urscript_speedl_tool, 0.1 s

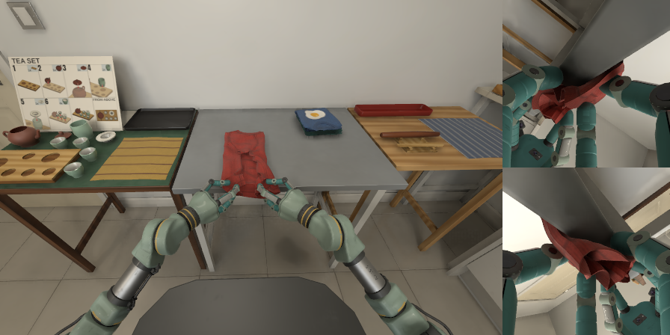R 45 476 435, -65 15 75, -65 40 -64, 31, tips 0 -20 146, 28 16 149, -16 10 146. L -63 478 433, 61 15 78, -68 -39 61, 31, tips 0 20 147, 26 -16 148, -17 -9 147. Base. Camera 485, 0 67 74, 100 0 0

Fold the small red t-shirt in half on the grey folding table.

speedl(in_tool([0.000, 0.000, 0.000, 0.00, 0.00, 0.00]), a=5) # right
rq_move(222) # right
set_thumb([0.000, 0.000, 0.000]) # right
set_index([0.000, 0.000, 0.000]) # right
set_middle([0.000, 0.000, 0.000]) # right
speedl(in_tool([0.003, -0.004, -0.003, 0.00, 0.00, 0.00]), a=5) # left
rq_move(218) # left
set_thumb([0.000, -0.011, 0.000]) # left
set_index([-0.011, -0.001, -0.002]) # left
set_middle([0.000, 0.000, 0.000]) # left
set_base([0.000, 0.000, 0.00])
